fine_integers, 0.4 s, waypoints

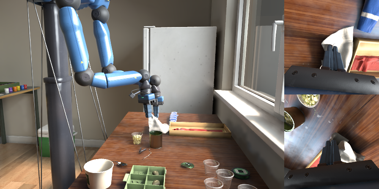R 431 -13 875, 14 0 -99, -76 64 -10, 2. L 455 161 828, 5 -1 -100, 100 -4 5, 2. Base. Camera 619 -1282 1215, -17 97 -17, 98 17 0
43090,-1304,87483,-12711,27360,-864,232,45508,16069,82811,22341,21514,479,241,0,0,0

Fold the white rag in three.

42976,-962,88358,-12722,27359,-853,37,45221,16549,83975,22230,21587,665,70,5,-5,0
